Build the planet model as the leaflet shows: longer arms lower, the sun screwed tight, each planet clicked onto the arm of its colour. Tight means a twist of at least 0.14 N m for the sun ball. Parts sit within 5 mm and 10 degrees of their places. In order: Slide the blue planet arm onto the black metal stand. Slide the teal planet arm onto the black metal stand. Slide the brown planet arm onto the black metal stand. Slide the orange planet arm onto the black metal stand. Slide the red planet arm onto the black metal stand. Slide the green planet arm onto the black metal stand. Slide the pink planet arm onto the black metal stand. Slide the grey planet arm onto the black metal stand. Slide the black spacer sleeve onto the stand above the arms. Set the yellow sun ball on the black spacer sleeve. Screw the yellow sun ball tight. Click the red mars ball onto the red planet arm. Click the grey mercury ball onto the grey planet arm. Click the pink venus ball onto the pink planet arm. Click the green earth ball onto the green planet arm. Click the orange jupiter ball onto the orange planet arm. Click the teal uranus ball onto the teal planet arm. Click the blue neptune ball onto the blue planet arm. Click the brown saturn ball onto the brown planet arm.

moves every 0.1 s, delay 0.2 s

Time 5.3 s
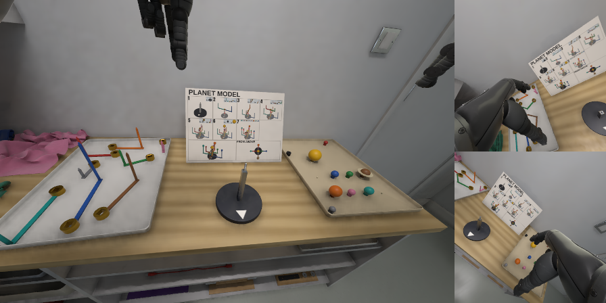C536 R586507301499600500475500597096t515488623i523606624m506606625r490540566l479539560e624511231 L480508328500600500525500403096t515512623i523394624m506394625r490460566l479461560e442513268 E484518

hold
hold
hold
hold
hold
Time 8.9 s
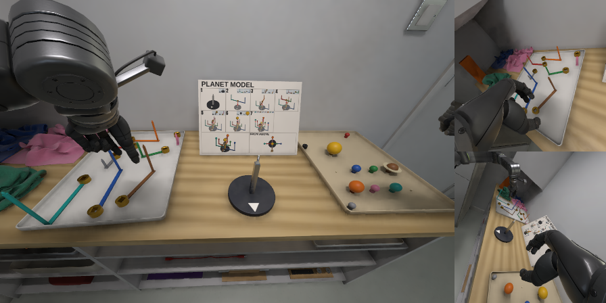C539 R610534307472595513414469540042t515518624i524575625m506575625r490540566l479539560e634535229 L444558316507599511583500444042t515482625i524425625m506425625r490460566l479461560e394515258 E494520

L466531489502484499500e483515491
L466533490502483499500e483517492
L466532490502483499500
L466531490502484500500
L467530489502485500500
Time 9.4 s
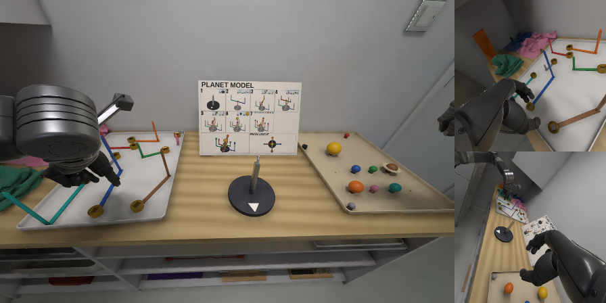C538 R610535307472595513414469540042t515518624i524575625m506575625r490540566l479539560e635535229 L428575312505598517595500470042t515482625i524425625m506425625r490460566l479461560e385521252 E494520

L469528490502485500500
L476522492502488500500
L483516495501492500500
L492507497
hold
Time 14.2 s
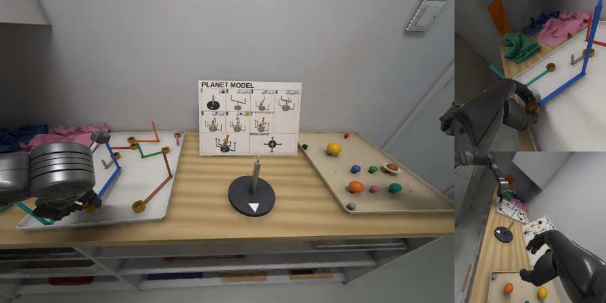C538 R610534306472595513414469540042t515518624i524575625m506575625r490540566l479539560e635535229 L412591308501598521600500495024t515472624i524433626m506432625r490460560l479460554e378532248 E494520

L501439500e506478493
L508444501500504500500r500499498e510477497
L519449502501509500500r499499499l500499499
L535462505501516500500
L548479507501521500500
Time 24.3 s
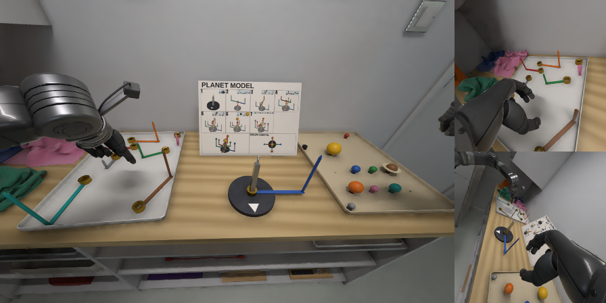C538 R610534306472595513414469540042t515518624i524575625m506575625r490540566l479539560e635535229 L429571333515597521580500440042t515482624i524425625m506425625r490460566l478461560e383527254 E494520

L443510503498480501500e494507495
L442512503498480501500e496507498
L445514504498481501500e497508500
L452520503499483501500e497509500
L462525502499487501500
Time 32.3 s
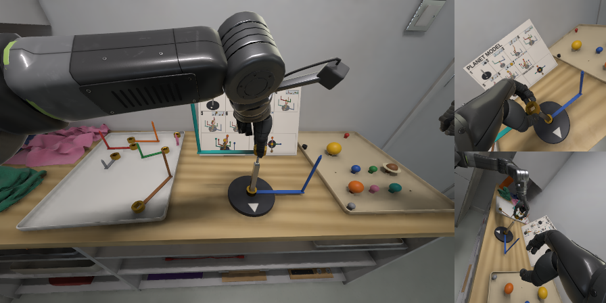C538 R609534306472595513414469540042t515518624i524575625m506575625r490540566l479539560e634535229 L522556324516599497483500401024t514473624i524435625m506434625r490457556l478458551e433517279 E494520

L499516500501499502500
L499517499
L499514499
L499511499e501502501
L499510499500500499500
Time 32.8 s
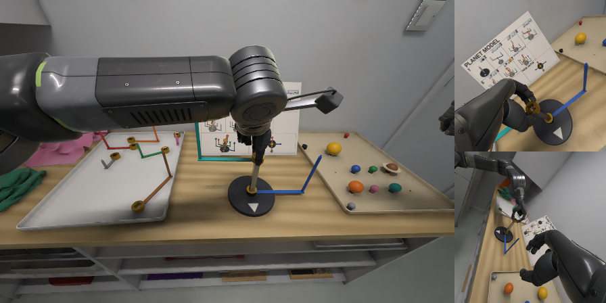C538 R609534306472595513414469540042t515518624i524575625m506575625r490540566l479539560e634535229 L523564324512599499486501401024t514473624i524435625m506434625r490457556l478458551e435519280 E494520

L498515498499500496500
L497521499499500491500
L496529499498500486500t503476492m499514494
L495532499498500484500
L496535499498500487500
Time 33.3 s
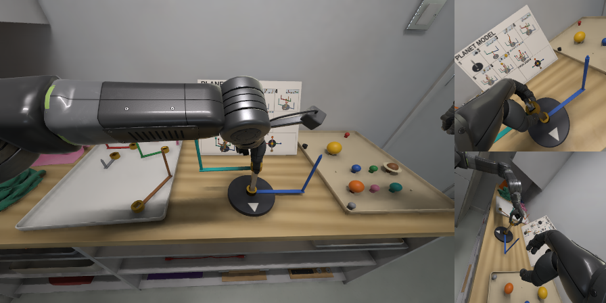C539 R609534306472595513414469540042t515518624i524575625m506575625r490540566l479539560e634535229 L522572324520598498486501401024t515473624i524435625m506434625r490457556l478458551e432523281 E494520

L497535499499500492500e489526505
L498532498e497518504
L499526498e500513503
L499519498
L499512498
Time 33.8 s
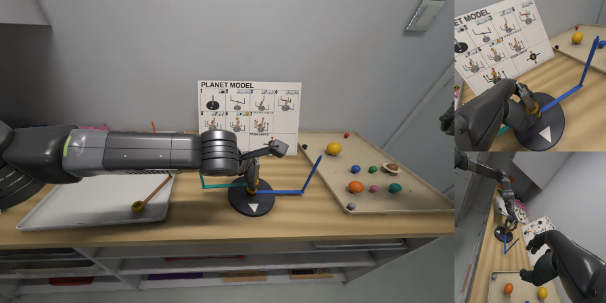C538 R609534306472595513414469540042t515518624i524575625m506575625r490540566l479539560e634535229 L522589325536593496486501401023t515473624i525435625m505434625r490457556l478458551e423536284 E494520

hold
L499502499
hold
hold
L499498499500500500500
hold
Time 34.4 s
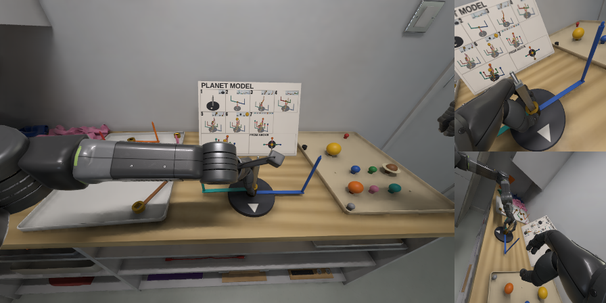C538 R609534307472595513414469540042t515518624i524575625m506575625r490540566l479539560e634536229 L522593325536593496486501401023t515473624i525435625m505434625r490457556l478458551e424540285 E494520

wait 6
L499499499t501483495i498510497m501509496
L499500499t500495499i499503499m500503499
L499501498t500501500i500499500m500499500
Lt500501500i500499500m499499500
Lt500502500i500498500m500498500
Lt500502500i500498500m500498500
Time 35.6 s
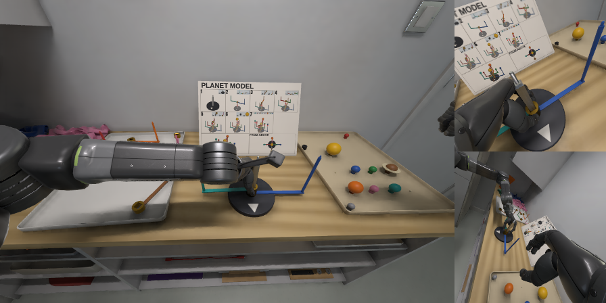C538 R609534306472595513414469540042t515518624i524575625m506575625r490540566l479539560e634536229 L522593325535593496486501401026t515474624i525434626m505433625r490457556l478458551e424540285 E494520

L499499499t500506500i500493500m500494500r500501502l500501501
Lt500506500i499493500m501492500r500502504l500501503
Lm501495500r500501503
Lr500501506l501501505
L499497499
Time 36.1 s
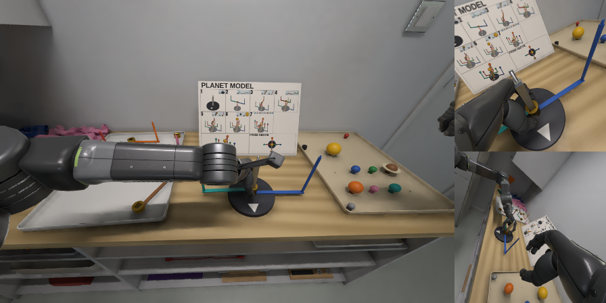C538 R609534306472595513414469540042t515518624i524575625m506575625r490540566l479539560e634536229 L522594325535593496486501401038t515479624i524426626m505426625r490458558l478459552e424540285 E494520

L499490499r500500504l500500503
L499480499r500500502l500500502
L499465500r500500502
L499454499e502476494
L499447499l501500501e502472492
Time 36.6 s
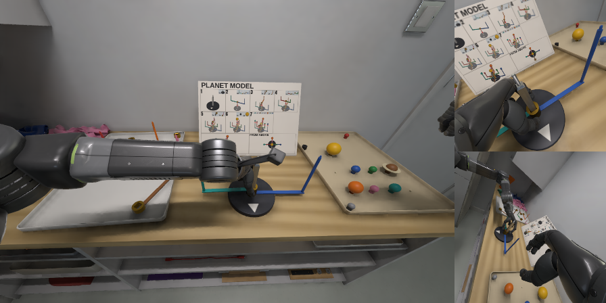C538 R609534306472595513414469540042t515518624i524575625m506575625r490540566l479539560e634536229 L522590325536593496486501401042t515481624i524424626m506424625r490459564l478460558e423538285 E494520

L499443499r500501501e504473492
L497440499500499500500e505474492
L491444498500496500500e501474489
L475454496500490501500
L459468494500483502500
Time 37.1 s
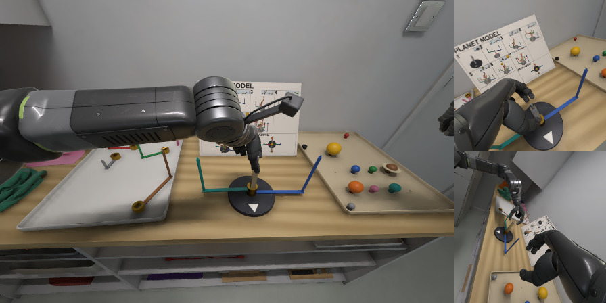C538 R609534306472595513414469540042t515518624i524575625m506575625r490540566l479539560e634535229 L522565325535593496486501401042t515482624i524424626m506424625r490460566l479460559e424526281 E494520

L448484493499479503500
L443494493499477503500e473488481
L442501493499476503500e472490480
L442501493499476503500e475491480
L442501493499476503500e476494481
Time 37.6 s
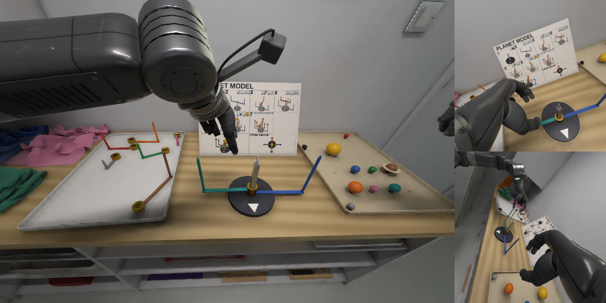C538 R609534307472595513414469540042t515518624i524575625m506575625r490540566l479539560e634536229 L502551323532594505514500401042t515482624i524424626m506424625r490460566l479460559e414516273 E494520

L442501493499476503500e478496482
L441501493498475503500e479498483
L442502493498475503500e480499483
L442502493498475503500e481501484
L443502493498476503500e481502484
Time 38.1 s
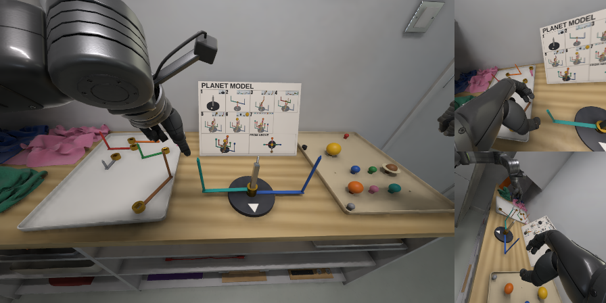C538 R609534307472595513414469540042t515518624i524575625m506575625r490540566l479539560e634536229 L473552321524596516553500415042t515482624i524424626m506424625r490460566l479460559e401514263 E494520

L442501494497476502500e482503484
L442502494497476502500e483504485
L445507494497477502500e484506487
L448515494498478502500
L458529495498482501500
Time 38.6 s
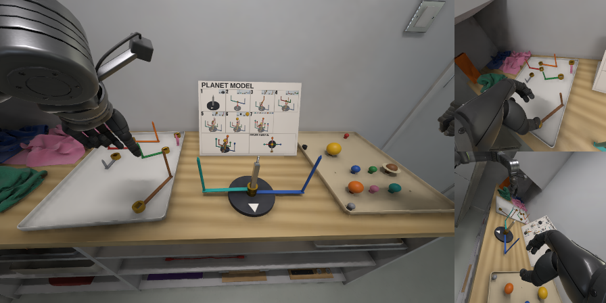C538 R609534307472595513414469540042t515518624i524575625m506575625r490540566l479539560e635536229 L444553318514597520583500444042t515482624i524424626m506424625r490460566l479460559e391515254 E494520

L470541497499488501500
L485548498499494501500
L494550498e495518506
L499548498500499500500e497516507
L499543498e498515507
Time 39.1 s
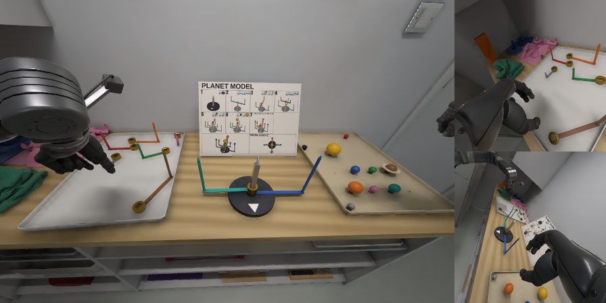C538 R610535307472595513414469540042t515518624i524575625m506575625r490540566l479539560e635536229 L426569317507598520595500468042t515482624i524424626m506424625r490460566l479460559e384523252 E494520

L499533499
L499522499
L499510499
hold
hold
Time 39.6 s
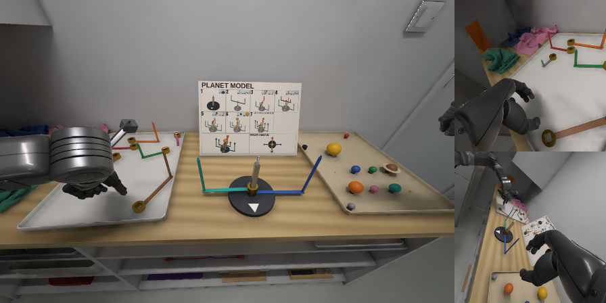C538 R610534307472595513414469540042t515518624i524575625m506575625r490540566l479539560e635536229 L426588316506598520595500469042t515482624i524424626m506424625r490460566l479460559e383530255 E494520

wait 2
L506499497
L515499494500501500500
L525499491
L530500490500502500500
L527500491
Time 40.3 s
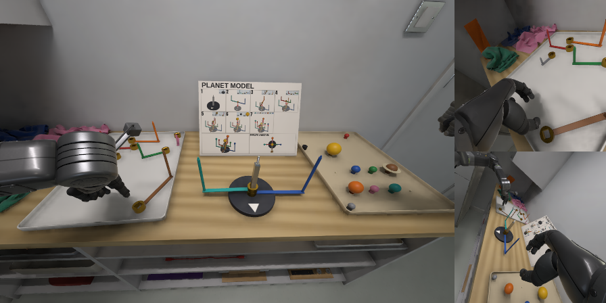C538 R610534307472595513414469540042t515518624i524575625m506575625r490540566l479539560e635536229 L429589315506598520595500469042t515482624i524424626m506424625r490460566l479460559e384530256 E494520

L519499493e512493510
L508499496
L502499497
hold
hold
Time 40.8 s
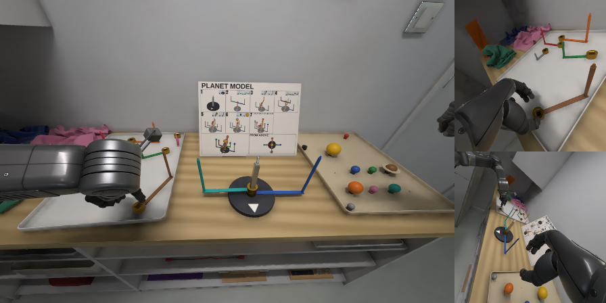C538 R609535307472595513414469540042t515518624i524575625m506575625r490540566l479539560e634536229 L440589312507598520594500467042t515482624i524424626m506424625r490460566l479460559e390528262 E494520

hold
hold
L500507500500501499500
L500516500
L499523500
L499523500
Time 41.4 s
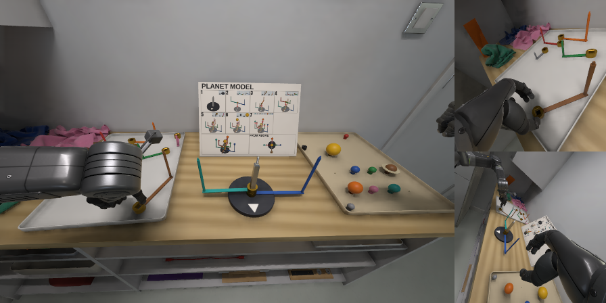C538 R609535307472595513414469540042t515518624i524575625m506575625r490540566l479539560e635536229 L440591312507598519594500466042t515482624i524424626m506424625r490460566l479460559e390528263 E494520

L500518499
L500512499
L500505499
hold
L499499499
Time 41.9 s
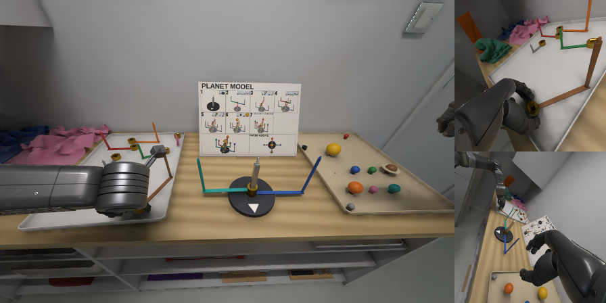C538 R609535307472595513414469540042t515518624i524575625m506575625r490540566l479539560e635536229 L440600312508598519594499466042t515482624i524424626m506424625r490460566l479460559e390533265 E494520

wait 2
Lt500495500i500506499m500504500
hold
Li500505500m500504500
Lt500496500i500504500m500504500
Lm500504500
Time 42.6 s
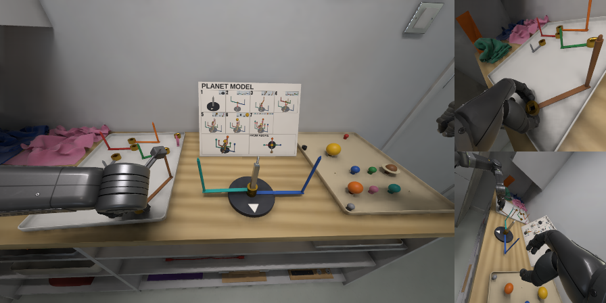C538 R609535307472595513414469540042t515518624i524575625m506575625r490540566l479539560e635536229 L440601312508598519594499466034t515477624i524430625m506428625r490460566l479460559e390534265 E494520

Lt500497500i500504500m500504500
Lt500496500i500504500m500504500
Lt500497499i500501500m500501500
Lt501487496i499505498m500505498r500499498l500500499
Lt502478493i498509497m500509496r500500497l500500497
L499495499t502476493i498511497m500511496r500500497
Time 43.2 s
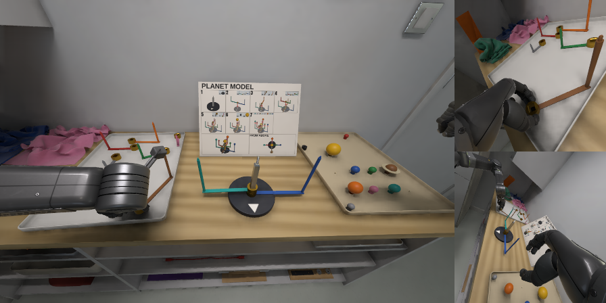C538 R609535307472595513414469540042t515518624i524575625m506575625r490540566l479539560e635536229 L440601312508598519594499466027t515475625i524433625m506432625r490460566l479460559e390534265 E494520

L499488499t502477493i498512497m500512496r500500497l501500498
L499476499r500500497l501499498e500487495
L499464499r500500497l501499498e500481491
L499451499r500500497l500500498e500476488
L499444499r500499497l500500498e502471485
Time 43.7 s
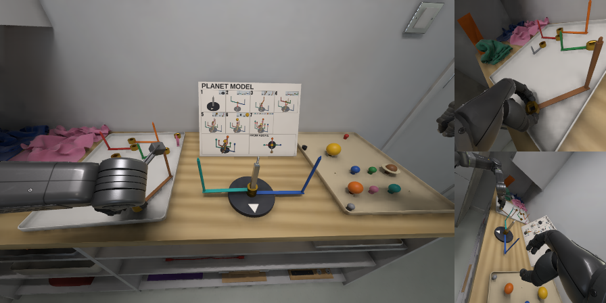C538 R609535307472595513414469540042t515518624i524575625m506575625r490540566l479539560e635536229 L440597312508598519594499466024t515472624i523433625m506432625r490460562l479460556e390532264 E494520

L499440499e505465482
L499439499r500499498l500499498e506468483
L501438500501502500500e507473485
L503440500501504500500e507478488
L511450501500512500500r500499499l500499499
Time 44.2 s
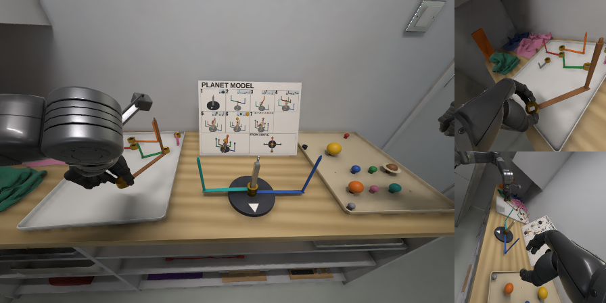C538 R609534307472595513414469540042t515518624i524575625m506575625r490540566l479539560e635536229 L440569312508598519594499466024t515472624i523434625m506433625r490459558l479459553e391517256 E494520

L522464503500523500500
L532481505501531500500
L535492506501534500500r499499499
L535498506501535499500
L536499505501536499500
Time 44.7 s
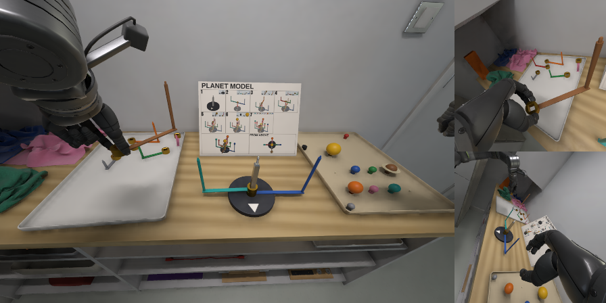C538 R609535307472595513414469540042t515518624i524575625m506575625r490540566l479539560e635536229 L448548314513598517581500441024t515472624i523434625m506433625r490458557l478458551e394510253 E494520

L536500505501536499500
L537500506501536499500
L536500506501535499500
L536500506500535498500
L537499506500535498500e508513517
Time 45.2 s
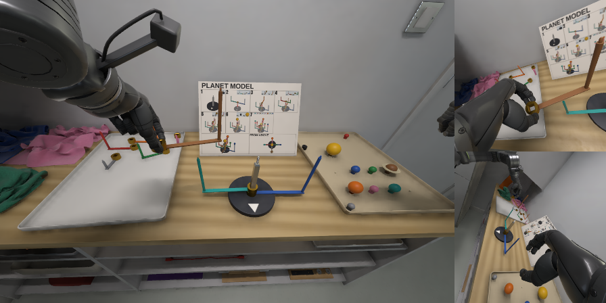C538 R609535307472595513414469540042t515518624i524575625m506575625r490540566l479539560e635536229 L467548316520598507532500405024t515472624i523434625m506433625r490458556l478458551e394516257 E494520

L537499506500536498500e511512518
L537499506501536499500
L538500506500536499500
L537500506500535499500
L538500506500535499500
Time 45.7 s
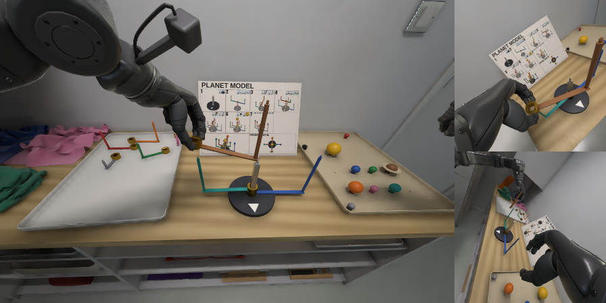C538 R609534307472595513414469540042t515518624i524575625m506575625r490540566l479539560e635536229 L486547319521597493471500404024t515472624i523434625m506433625r490458556l478458551e399521266 E494520

L538500506500535499500
L538500506500536499500
L538500505500536499500e550510523
L537499505500535499500e556504518
L536502504500533499500e559505514
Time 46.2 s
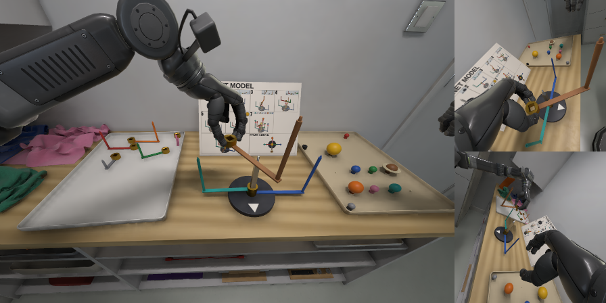C538 R609534306472595513414469540042t515518624i524575625m506575625r490540566l479539560e634536229 L505548322514597481421499438024t515472624i523434625m506433625r490458556l478458551e416530280 E494520

L532510504500530499500e559509511
L524516503500523499500
L512517501501513500500
L502513499501504500500
L498506498
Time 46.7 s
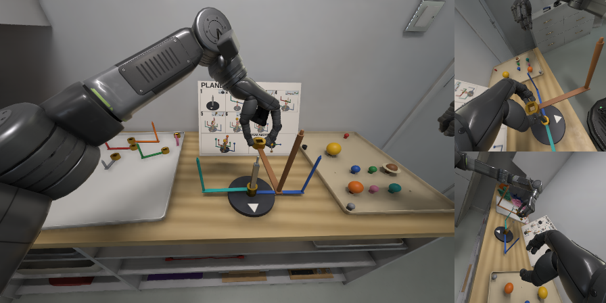C538 R609534306472595513414469540042t515518624i524575625m506575625r490540566l479539560e634536229 L522552324503597476401500487024t515472624i523434625m506433625r490458556l478458551e443533286 E494520

hold
hold
hold
L499499499
hold
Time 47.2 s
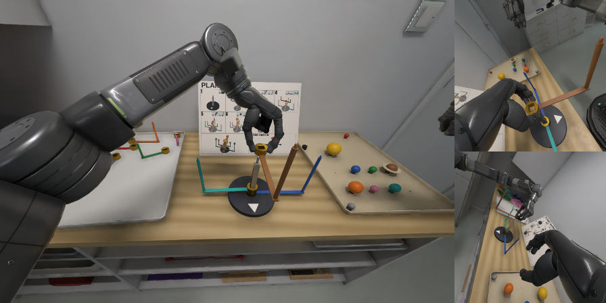C538 R609534306472595513414469540042t515518624i524575625m506575625r490540566l479539560e634536229 L523555324502597476400500491024t515472624i523434625m506433625r490458556l478458551e444536287 E494520

hold
L498504501499500499500
L497509502
L497515502499500499500
L498517500
L499517498
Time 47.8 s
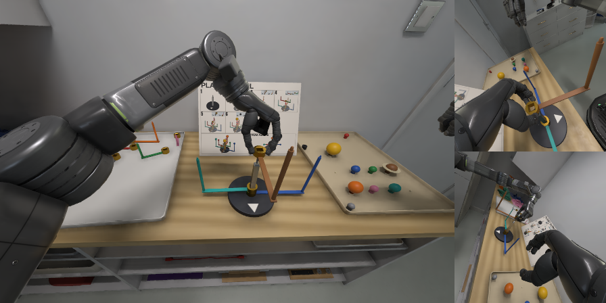C538 R609534306472595513414469540042t515518624i524575625m506575625r490540566l479539560e634536229 L522558325503597475400501491024t515472624i523434625m506433625r490458556l478458551e443537287 E494520

L500513498
L500511498t501478493i499512496r500499500
L499510499
L498511499
L499514499499500499500
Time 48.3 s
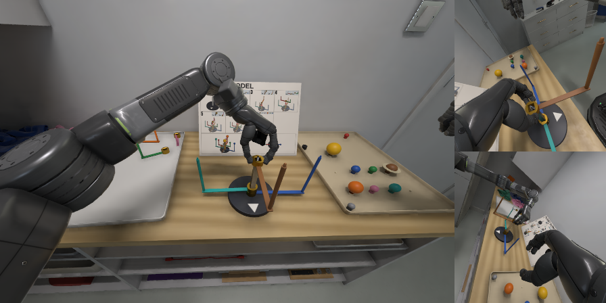C538 R609534306472595513414469540042t515518624i524575625m506575625r490540566l479539560e634536229 L522566325503597475400501491024t515472624i524434625m506433625r490457556l478458551e441542288 E494520

L499521499498500499500e499512502
L499527500e499514502
L499532500498500500500e500517502
L499532499e500519502
L499527499499500500500e500516501
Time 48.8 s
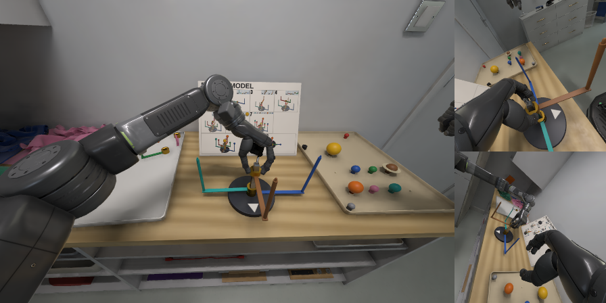C538 R609534306472595513414469540042t515518624i524575625m506575625r490540566l479539560e634536229 L522577325504596473400501491024t515472624i524434625m506433625r490457556l478458551e439548289 E494520

L499522499
L499515499
L499509499
hold
L499501499
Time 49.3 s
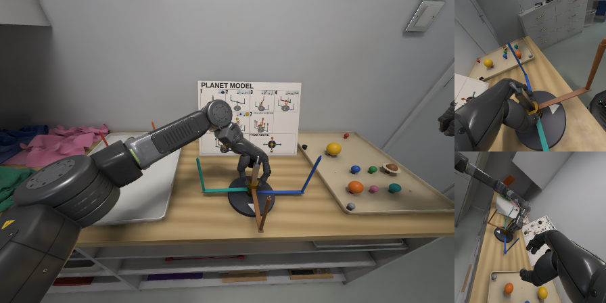C538 R609534306472595513414469540042t515518624i524575625m506575625r490540566l479539560e634536229 L522589325504596472400501491024t515472624i524434625m506433625r490457556l478458551e438555289 E494520

hold
hold
L499499499
hold
hold
Lt503477493
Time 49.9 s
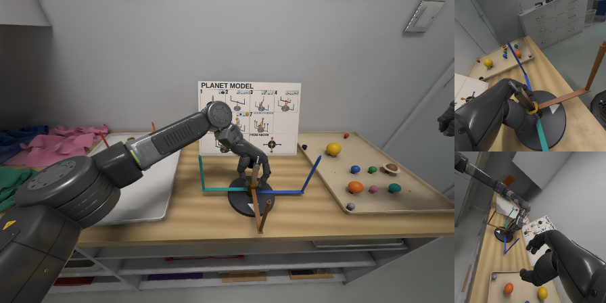C538 R609534307472595513414469540042t515518624i524575625m506575625r490540566l479539560e634536229 L522589325504596472400501491024t515472624i524434625m506433625r490457556l478458551e438556290 E494520

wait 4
Lt502478493i498511497
Lt501489497i499505498m500505498
L499500499t500501500i500499500m500500501
Lm500499500
Lt500502500i500499500m500499500
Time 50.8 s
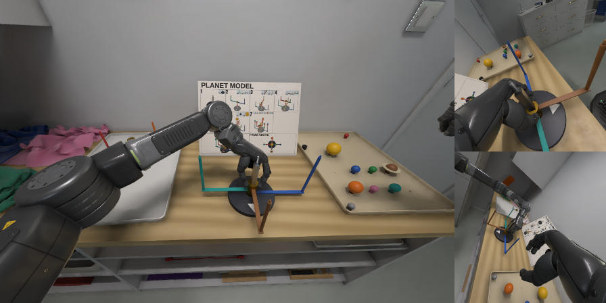C538 R609534306472595513414469540042t515518624i524575625m506575625r490540566l479539560e634536229 L522589325504596472400501491025t515473624i524433625m506432625r490457556l478458551e438556289 E494520

Lt500502500i500498500m500498499
Lt500503500i500497500m500497500
Lt500507500i500493500m500493500r500500503l500500502
Lt500506500i499494500m500495500r500502506l501502505
Lm500497500r500501503l501503504
